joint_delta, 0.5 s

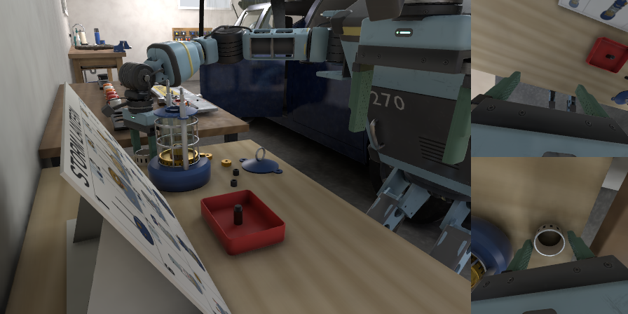R joints 121 46 -106 66 -83 77 -1, 615 -408 26, 0 -1 -100, 33 -94 0, 70. L joints 130 49 -78 107 -77 106 -119, 476 242 238, 0 0 -100, 0 -100 0, 110. Torso joints 372. Base. Camera 808 465 349, -45 -82 -36, -88 48 0

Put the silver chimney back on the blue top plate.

R503501501502500503500475
